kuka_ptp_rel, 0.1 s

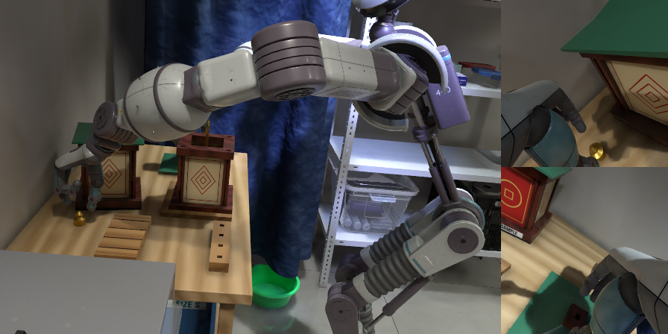R joints 119 33 -101 115 49 -64 72, 693 41 889, 0 0 -100, 93 36 0, 52, tips 21 21 153, 30 94 155, 6 94 154. L joints -28 112 32 95 73 -31 42, 760 543 864, 0 0 -100, -100 -7 1, 26, tips 22 -26 153, 22 -91 154, 8 -54 93. Torso joints 406. Base. Camera 80 1475 1410, 25 -90 -35, -95 -30 10

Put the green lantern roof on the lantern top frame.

R: PTP_REL {A1 -0.53, A2 -0.05, A3 -0.52, A4 -0.25, A5 -0.82, A6 0.48, A7 0.33}
L: PTP_REL {A1 -0.12, A2 -0.02, A3 -0.03, A4 0.02, A5 -0.13, A6 0.09, A7 0.11}
L: GRIP(25.8)
SET_torso({t1 1.1})
